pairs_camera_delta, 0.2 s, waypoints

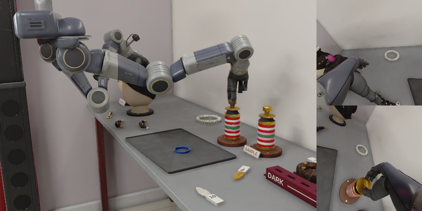R 286 -19 1307, 2 97 23, 13 -23 96, 25, tips 15 24 125, 24 64 126, 6 64 126, -10 40 66, -21 39 60. L -57 -129 1588, 30 95 1, -60 20 -78, 96, tips 15 12 123, 21 -106 124, 4 -106 125, -13 -107 122, -28 -104 102. Base. Camera 1209, -3 -97 -22

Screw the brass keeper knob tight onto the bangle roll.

R: position x=+0 y=+0 z=+0 rotation rx=+0.0 ry=+0.8 rz=+0.2 grip=-16 thumb thumb_x=+1 thumb_y=+13 thumb_z=-3 index index_x=-1 index_y=-3 index_z=-1 middle middle_x=+0 middle_y=-2 middle_z=-2 ring ring_x=+0 ring_y=+0 ring_z=-2 little little_x=+0 little_y=+0 little_z=-2 | L: position x=+0 y=+0 z=+0
